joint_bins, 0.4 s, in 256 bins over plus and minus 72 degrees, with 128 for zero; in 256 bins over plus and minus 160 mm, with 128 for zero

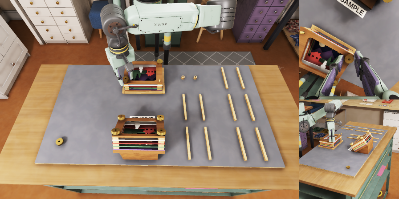R joints -40 112 66 123 59 96 -105, 536 -167 957, 0 0 -100, 28 -96 0, 32. Torso joints 578. Base. Camera 997 -160 1508, -52 10 -85, 22 98 -2

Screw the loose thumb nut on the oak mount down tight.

128 129 129 128 128 127 63 31 128 128 128 128
